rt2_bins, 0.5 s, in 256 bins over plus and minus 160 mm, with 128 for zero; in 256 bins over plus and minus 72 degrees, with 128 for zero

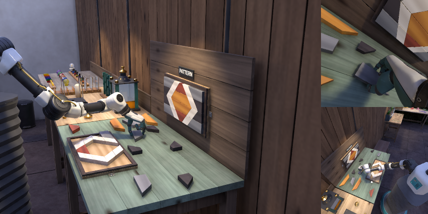R 450 -607 22, 2 -2 -100, 57 -82 3, 30, tips 15 14 125, 15 76 126, 6 43 74, -10 41 66, -22 39 59. Base. Camera -1015 -1329 622, 89 36 -27, 37 -93 -1

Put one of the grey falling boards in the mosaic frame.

0 128 128 142 128 128 128 220 130 145 124 130 113 123 128 128 124 128 128 124 129 128 126 128 128 128
